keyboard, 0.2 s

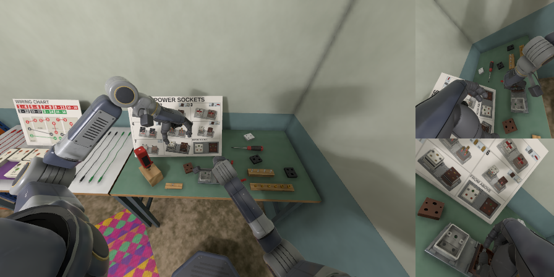R 46 617 387, -1 100 7, 3 -7 100, 2, tips 18 34 106, 18 58 108, 7 44 67, -10 41 60, -21 40 54. L -114 370 383, 0 100 0, -86 0 -51, 71, tips 15 -4 124, 24 -90 125, 6 -89 125, -10 -40 66, -21 -39 60. Base. Camera 693, 0 70 71, 100 0 0

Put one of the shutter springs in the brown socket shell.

R> d29 f15 w6 i1 x2 L> x1
